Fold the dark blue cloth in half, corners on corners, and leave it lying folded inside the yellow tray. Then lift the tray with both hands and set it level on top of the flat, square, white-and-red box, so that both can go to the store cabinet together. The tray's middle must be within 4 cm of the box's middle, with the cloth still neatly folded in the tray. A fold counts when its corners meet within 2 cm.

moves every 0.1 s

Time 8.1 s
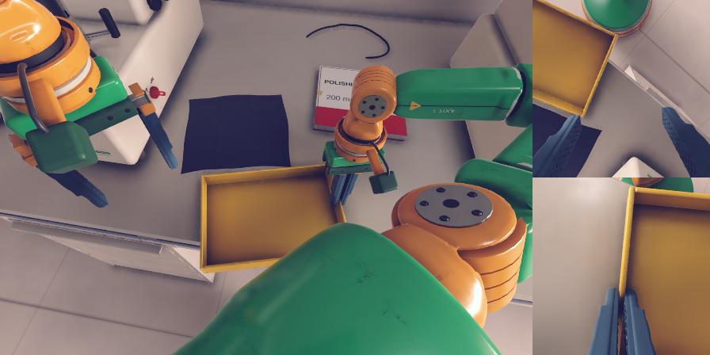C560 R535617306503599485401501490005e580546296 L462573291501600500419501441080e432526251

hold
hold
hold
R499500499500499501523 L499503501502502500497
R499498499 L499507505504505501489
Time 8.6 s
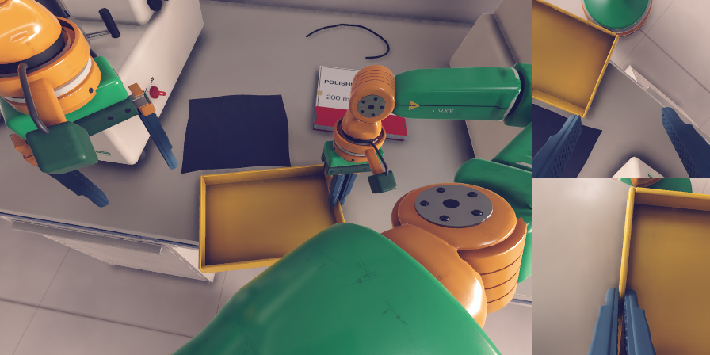C559 R535617306502599485401500489011e580546297 L462573292501600501419501442077e432526251

R500492499500500500500 L499513510506509502500
R500483499 L498517513509511503491
R497473502 L498519515511513503500
R492468507501500500500 L498520516511514503492
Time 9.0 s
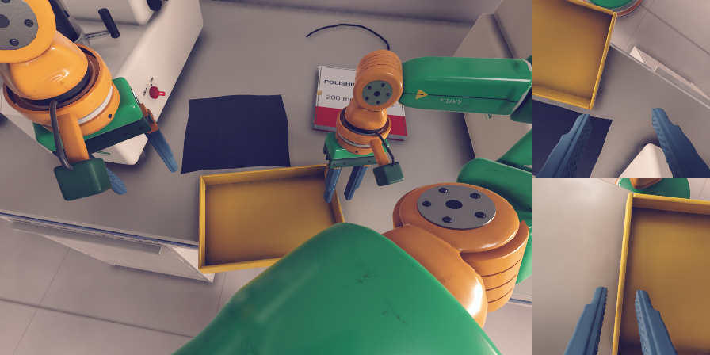C560 R535612306502599485401500489028e580545296 L462579296498599510412503453060e430529251

R483476518503500500500 L498520517511514503500
R473489529505500500497 L498520518511514503492
R466497536506500500500 L498520518511514503500
R463499538508500501500 L498520517511514503491
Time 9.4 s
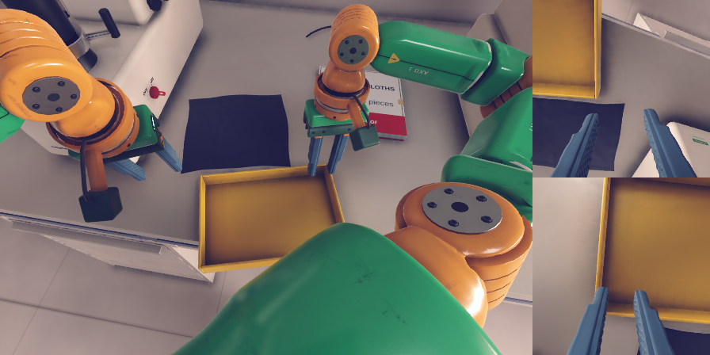C560 R524604317502599489401501489025e570552306 L461589305498596528403505475044e427535251

R464500537508500502500 L499519516511514503500
R465500535508500502500 L499519516511514504492
R474500526507500501500 L499518516511513503500
R482499517e482500508 L500517515511513503497
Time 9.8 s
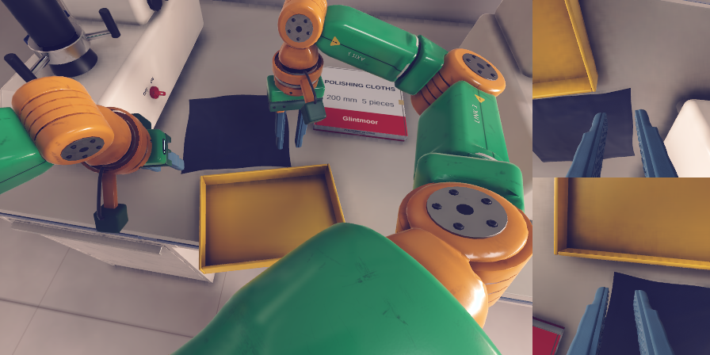C560 R512604330501600496401500489025e557557314 L461596311500591541400503493027e425541250

R491499509 L500513510508510502500
L500509506505507502500
R500500499502500501500 L500504502503503501500
L500501500
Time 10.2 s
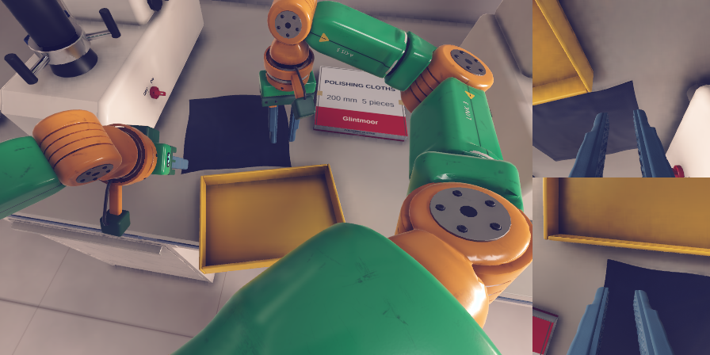C560 R509604333500600500401500489025e555556315 L461601316503587550400500507024e423545250

hold
hold
hold
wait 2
L499499497
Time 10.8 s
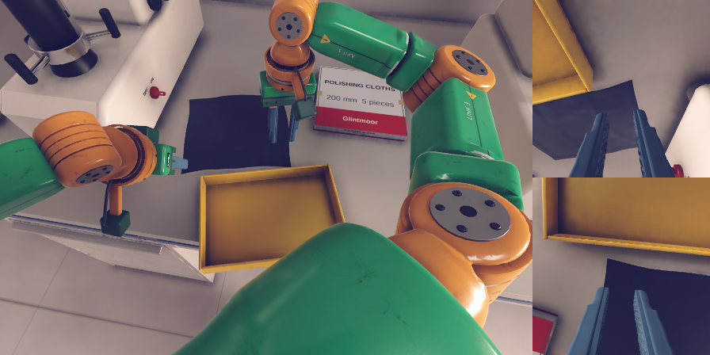C560 R509604333500600500401500489025e555556315 L461601316503587550400500506024e423545250

hold
L500500498
hold
R500501499 L500501500
R500505498 L500505505
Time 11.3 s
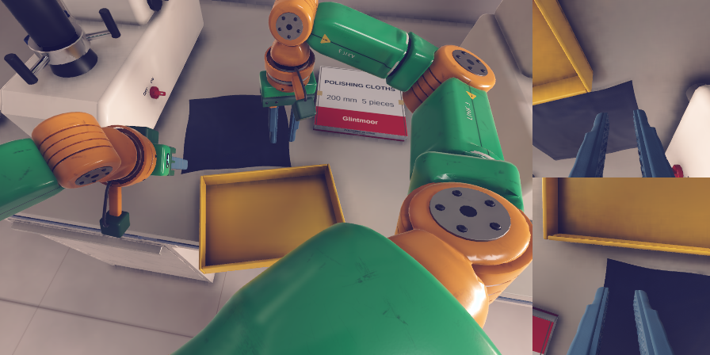C560 R509604333500600500401500489025e555556315 L461601316503587550400500506024e423545250

R499510497 L501511513
R499519497500499500500 L502521523500499500500
R500525496 L502528529
R500527497 L501529523
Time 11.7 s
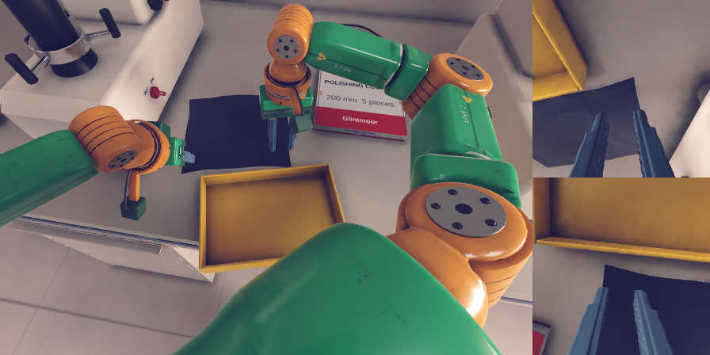C560 R509612333500600500401500488025e556559314 L462610325503587549400500506024e429550255

R500523497 L500524511e512512508
R499517497 L500517503
R500510498500499500500 L499511499
R500505498 L499505498
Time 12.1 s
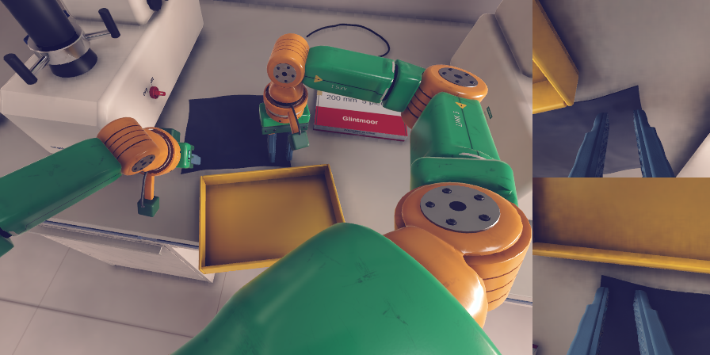C560 R509619332500600500401500488025e556561313 L462617328503587550400500506024e432554257

hold
hold
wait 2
R499499499
hold
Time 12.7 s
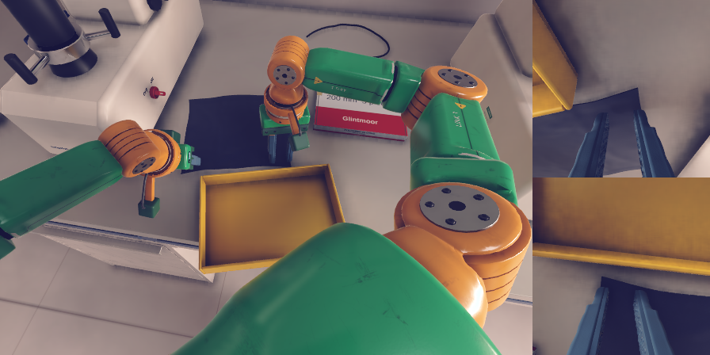C560 R509620332500600500401500488025e556561313 L462618328503587550400500506024e432554257

hold
R500499499
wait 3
R500500498 L500501499
R500501498 L500502499
R500502498 L500502499
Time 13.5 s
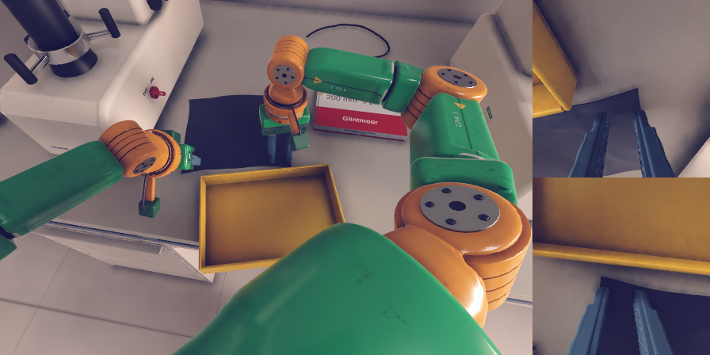C560 R509620332500600500401500488025e556561313 L462618328503587550400500506024e432555257

R500503498 L500502499
R500502498 L500502499
R500502498 L500502499
R500502498 L500502499
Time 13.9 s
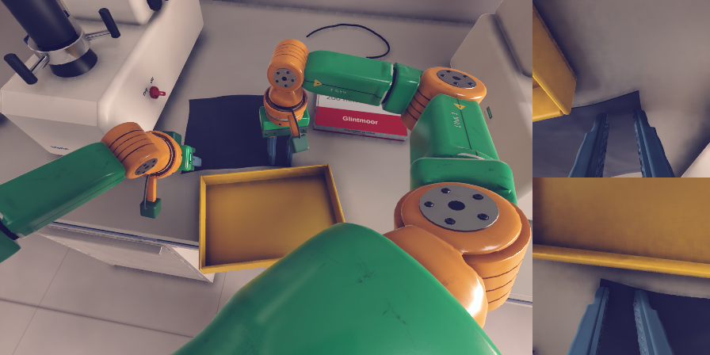C560 R509621332500600500401500488025e556562313 L462619329503587550400500506024e433555257

R500502497 L500502499
R500502497 L500502499
R500502498
L500501499
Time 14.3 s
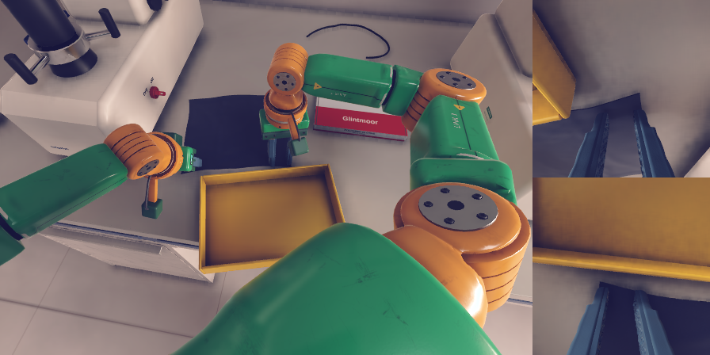C560 R509622332500600500401500488025e556562313 L462620329503587550400500506024e433556257

hold
R500500498500500500497
R500500499500500500509
hold
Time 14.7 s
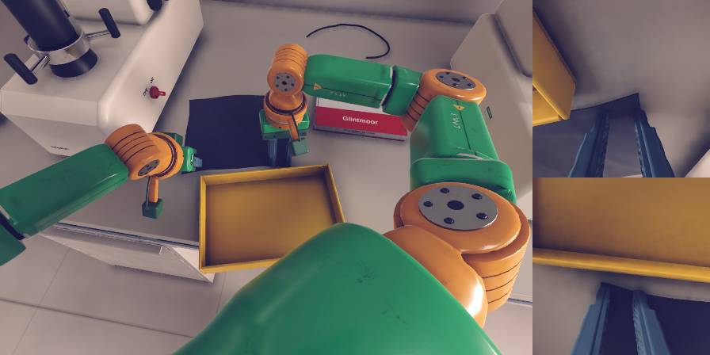C560 R509622331500600500401500488022e556562313 L462621329503587550400500506024e433556257

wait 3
R500500498
R500501498 L500501499
R500502498 L500502499
L500502499
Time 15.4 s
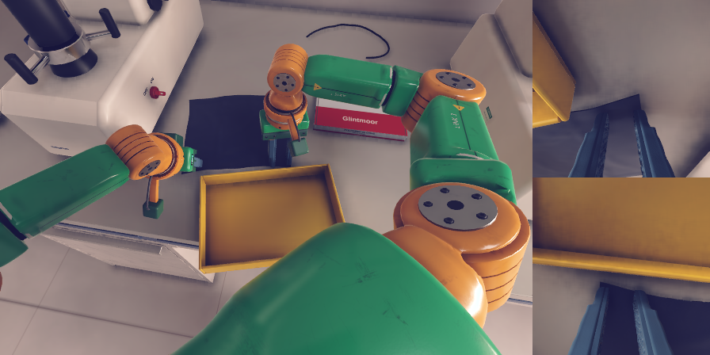C560 R509622332500600500401500488024e556562313 L462621329503587550400500506024e433556257

L499502499
L499502499
L500502499
hold
hold
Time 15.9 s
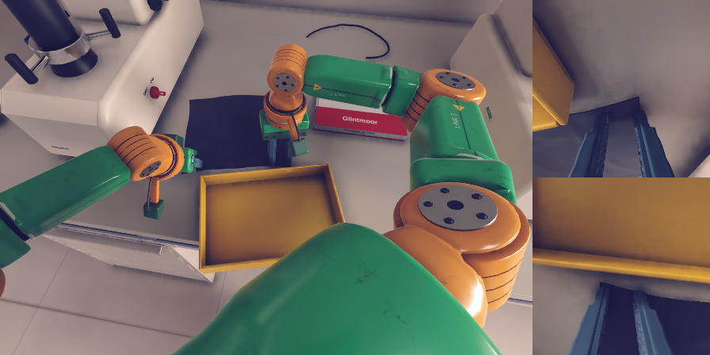C559 R509622332500600500401500488024e556562313 L462622330503586550400500506024e434557258

hold
L500501499
hold
L500502499
R500503498
hold
R500502499
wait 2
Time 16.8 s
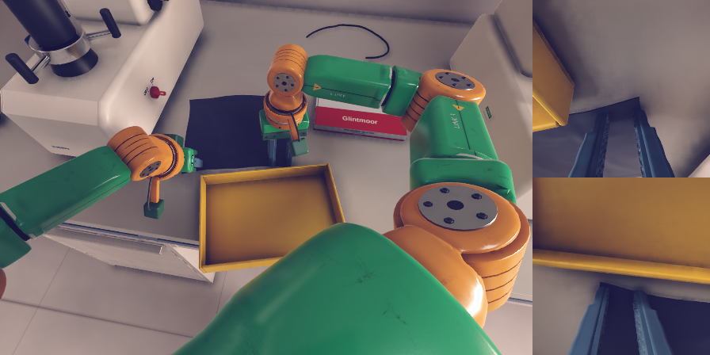C559 R509622332501600500401501488024e556562314 L462622330503586550400500506024e434557258

R499502499500500500491 L501502500500500500490
R498502499 L502502499500500500490
R497503499500500500491 L501502499499499500494
R497502499500500500495 L501502499
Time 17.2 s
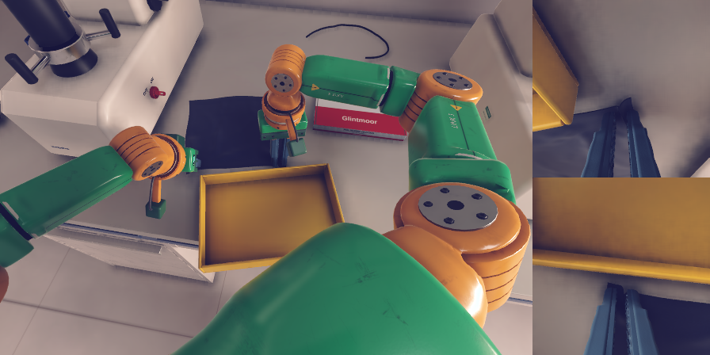C559 R508622332500600500401500488009e555563314 L463622330503587550400500505010e434557258

R497502499500500500497 L502502499500500500496
R497503499500500500497 L503502499
R497502498500500500495 L503503499
R497502498 L503503499
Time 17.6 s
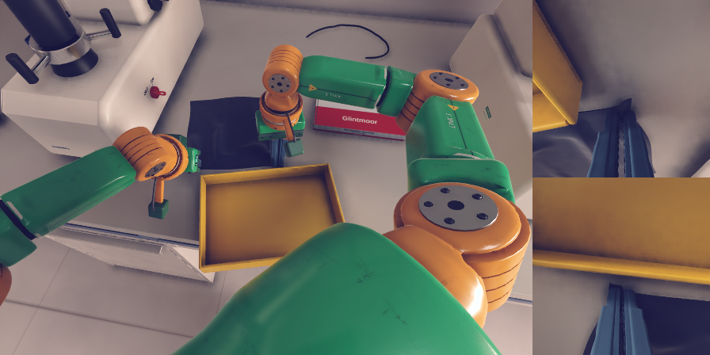C559 R507622332501600500401501488002e555563314 L464622330503586551400500505004e434557259

L502502499
hold
R499503499
hold
L501503499499500500495
hold
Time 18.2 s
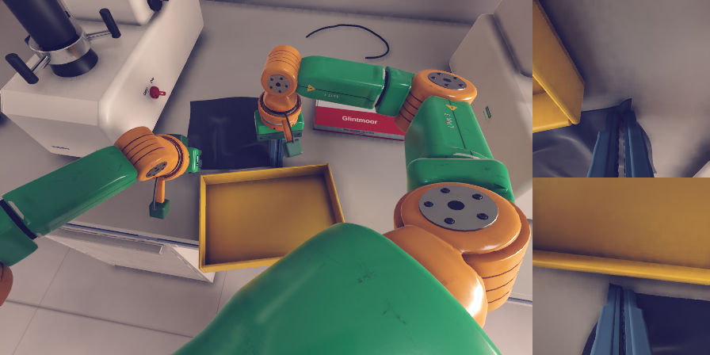C559 R507622332501600500401501488002e554563314 L464622330503586550400500505004e435557259

hold
hold
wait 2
R499494499 L500494499
R499484499 L501483497
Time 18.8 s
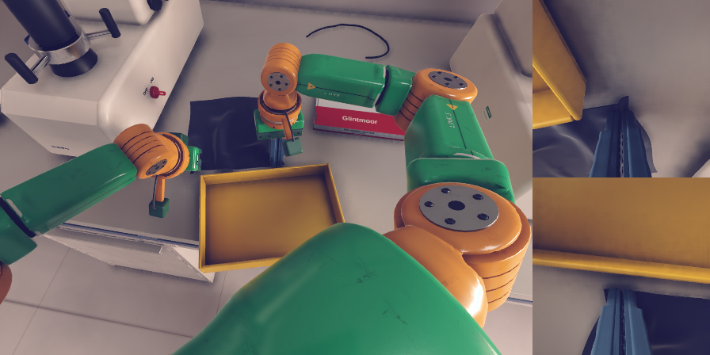C559 R507622331501600500401501488002e554563314 L464621330503587550400500505002e435557259

R500468498500500501500 L501467495501500499500
R502455495 L503455491501500499500
R505449490500500502500 L506449487501499496500
R509450486499500504500 L509451484502497493500
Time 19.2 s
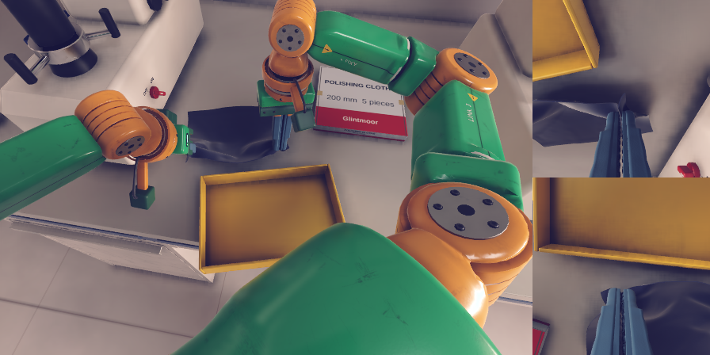C560 R508602329497600500401497488002e556557314 L466602326505586551400504504002e431548256

R513453483499501506500 L512454481502496490500e487479489
R515455480498501507500 L515455479502496489500e488480488
R516454477498501508500 L516454478503496488500e488480486
R516454476498500508500 L515455477503496487500
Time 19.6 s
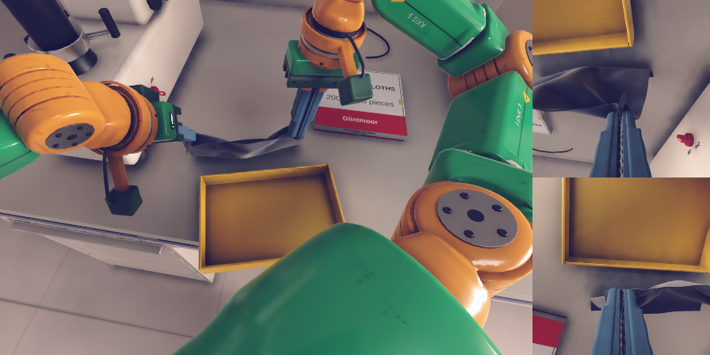C560 R514582321485599500402485489002e564550311 L472583317515582555402519498002e425539251

R516456476498500507500 L515457476502496487500
R515460476497500506500e512485489 L514461476501497489500
R513468474498500504500e513484487 L513468474499498493500
R511476471498500503500e512485486 L512476471497500496500
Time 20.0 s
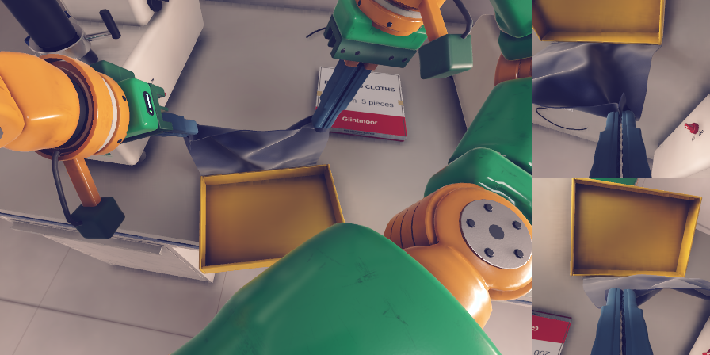C560 R520569312477597498403477489002e571544306 L477569309523579557405531495002e422533246

R511484467e510491488 L511484468495501499500
R510489466e508494490 L511489466493502502500
R509491466e507494491 L510491467492503503500
R508491467e506491491 L509492468492503503500
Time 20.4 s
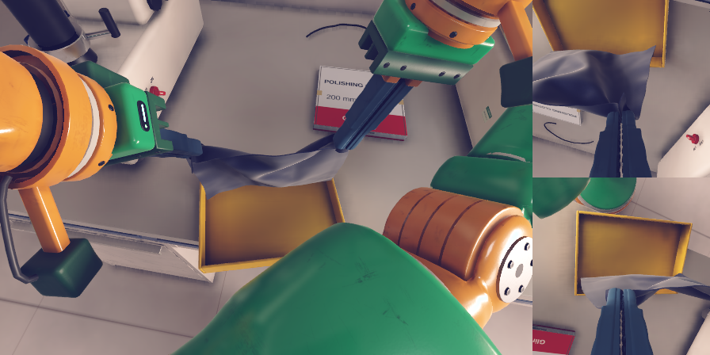C559 R524562298475597498404475489002e575540301 L481563294522585549404528494002e423526244

R506493474 L507494474493502502500
R504495482 L505496482495501501500
R502498490 L503498491
hold
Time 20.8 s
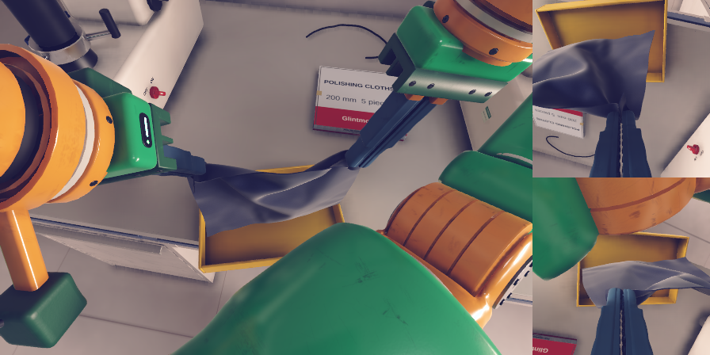C559 R526561292475597498404475488002e576538300 L483561289521588544404526494002e425523244

R499500498499501500500
hold
hold
hold
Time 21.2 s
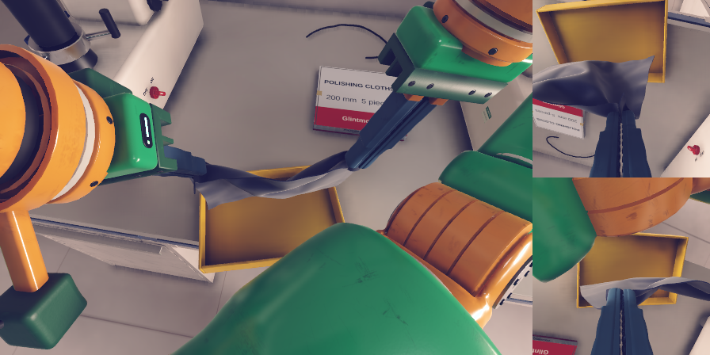C559 R526561292475597497404475489002e576538300 L483561289521588543404526494002e425523244

hold
R500500499
hold
hold
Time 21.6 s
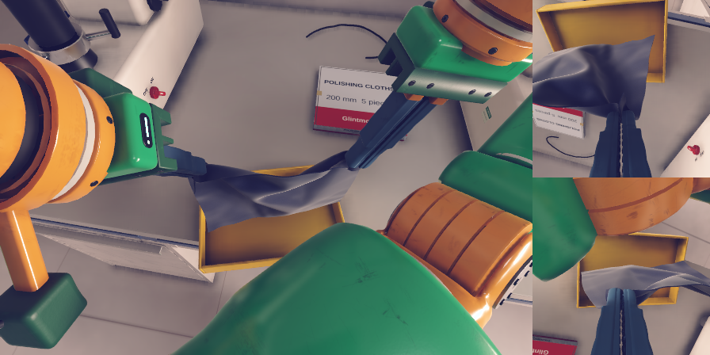C559 R526561292475597497404475489002e576538300 L483561289521588543404526494002e425523244

hold
hold
hold
hold
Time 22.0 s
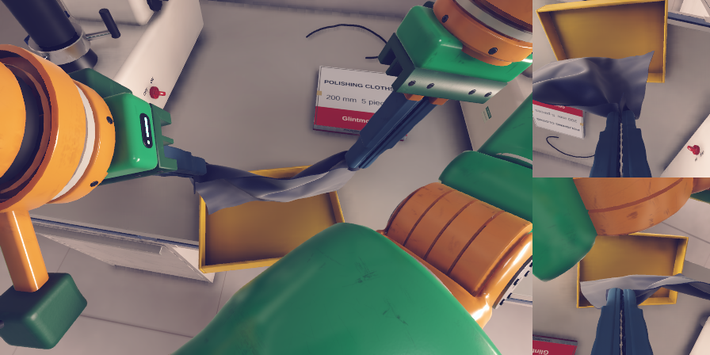C559 R526561292475597497404475489002e576538300 L483561289521588543404526494002e425523244

hold
hold
hold
hold
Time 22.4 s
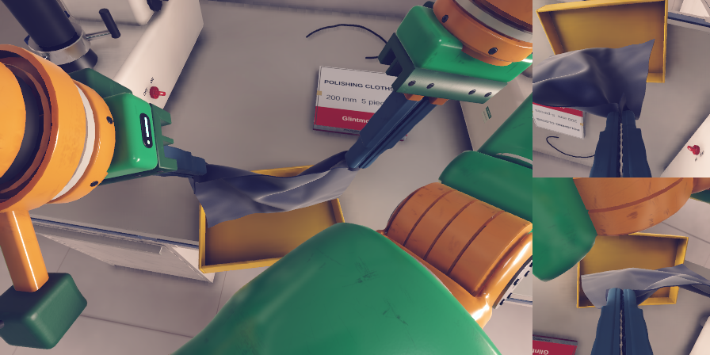C559 R526561292475597497404475489002e576538300 L483561289521588543404526494002e425523244

hold
hold
hold
hold
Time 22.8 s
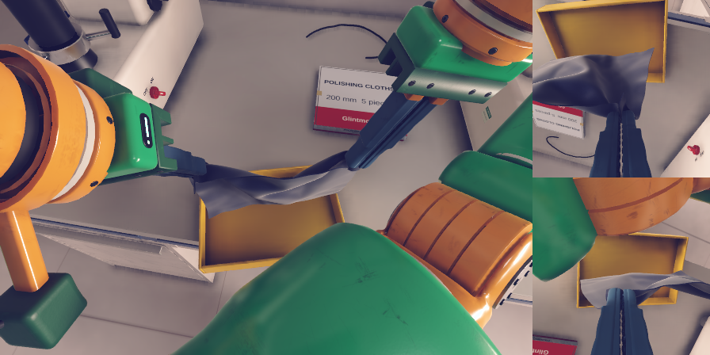C559 R526561292475597497404475489002e576538300 L483561289521588543404526494002e425523244

hold
hold
hold
hold
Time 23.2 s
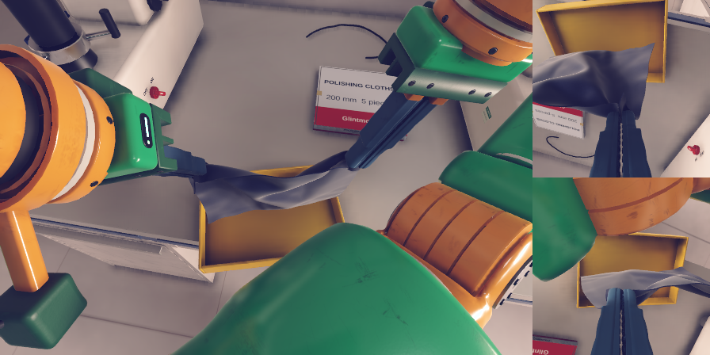C559 R526561292475597497404475489002e576538300 L483561289521588543404526494002e425523244

hold
hold
hold
hold
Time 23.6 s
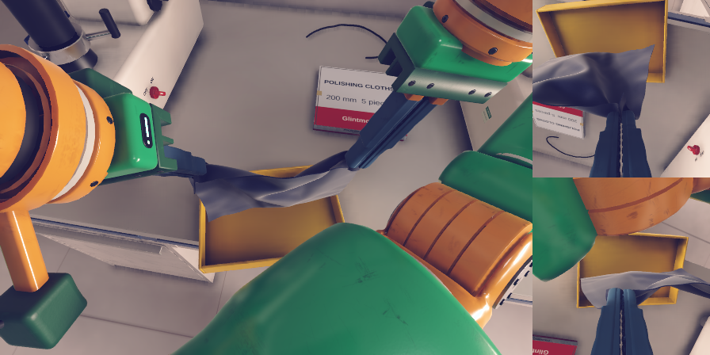C559 R526561292475597497404475489002e576538300 L483561289521588543404526494002e425523244

R500504497498499500500 L500504497
R500509496495498499500 L500509496
R500516494491497499500 L500517494
R500522493489497499500 L500523494
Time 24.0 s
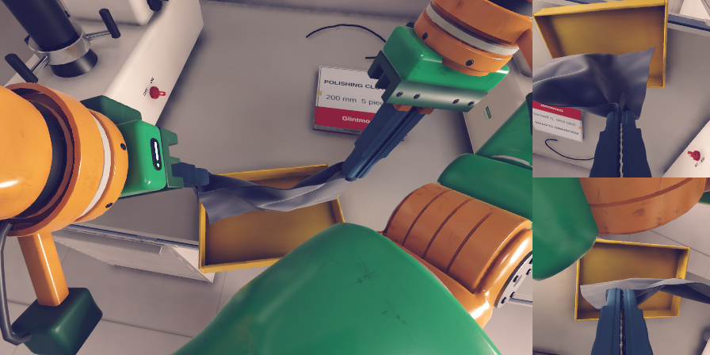C559 R526566291477596487404475489002e577541300 L483567287521587544404526494002e424525244

R500525496490498498500 L500526498500500500500
R500525502494499498500 L499525503501500499500
R499525510500499498500 L498525510
R498525517504500498500 L497525517502499498500
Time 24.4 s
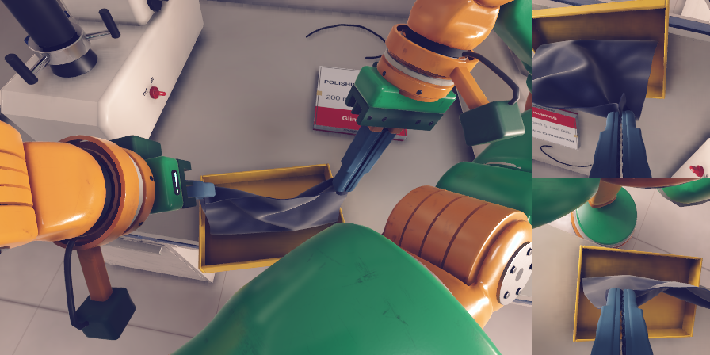C559 R525577293480596480403477489002e578548298 L483577290522587544404528494002e422531245

R497525522507501497500 L497525522503499498500
R497524523507501497500 L497524523503499498500
R497524523508501497500 L496525523503499498500
R497524523508501498500 L496525522504499498500
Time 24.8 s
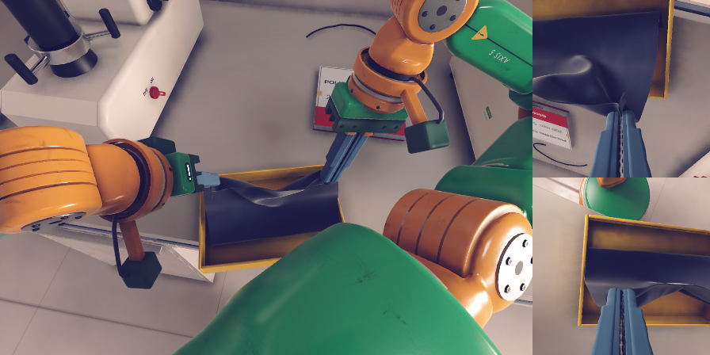C560 R524588303484598488402483489002e579549298 L482588300525584547405531494002e422540248

R497523523508501498500 L496524522504499498500
R497523521507501498500 L497524520503499498500e502514504
R498524514504501497500 L498524513502499501500e505512506
R499523504500500496500 L499523504500499504500e506511507
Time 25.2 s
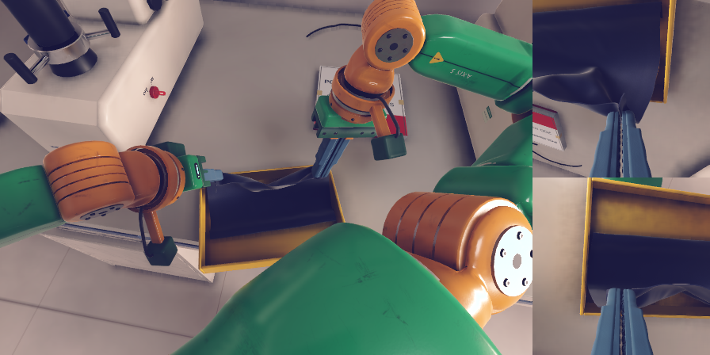C560 R524597310488599493401487489002e578549299 L481597307525583550406532494002e423546250

R500523491495500495500 L500522491498500507500e508507508
R501522480491500494500 L502521480496501510500e509502509
R502521474489499493500 L503520475496501512500e512500511
R503520475489499493500 L503520476495501512500e516501513
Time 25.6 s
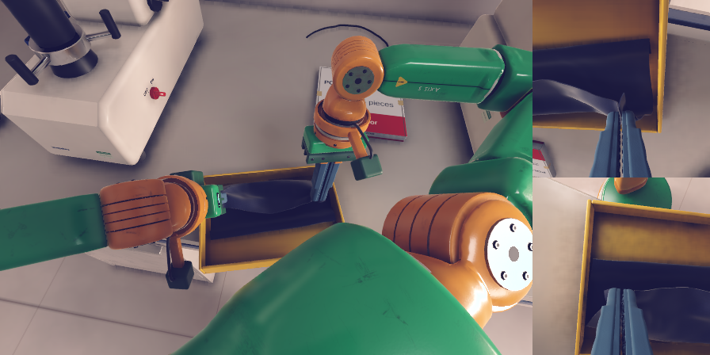C559 R524608303499598480401496489002e575548302 L482608300512588546402517494002e426548253

R502516480491500495500 L502516481496500509500e515500511
R501510487494500497500 L501510487497500506500e509501507
R501504493497500499500 L500505492e504501503
R500501497
